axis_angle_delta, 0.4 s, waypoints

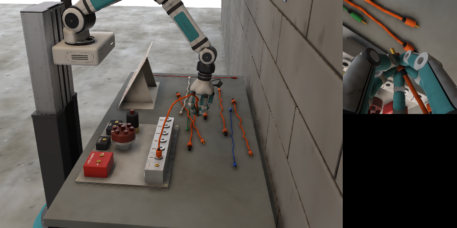R 606 -143 140, -12 -7 -99, -22 -97 9, 12, tips 0 -12 144, 10 -4 147, 10 11 145, -10 12 145, -12 -4 146. Base. Camera 629 -1648 832, -8 90 -42, 100 10 0

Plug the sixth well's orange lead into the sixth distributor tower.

position: -0.1 0.0 -0.1; gripper: 0.0; thumb: 0.0 0.7 -0.4; index: -1.8 0.7 -1.2; middle: -1.0 -1.2 -0.9; ring: 1.0 -1.1 -0.8; little: 1.6 0.6 -1.0
base: 0.0 0.0 0.0
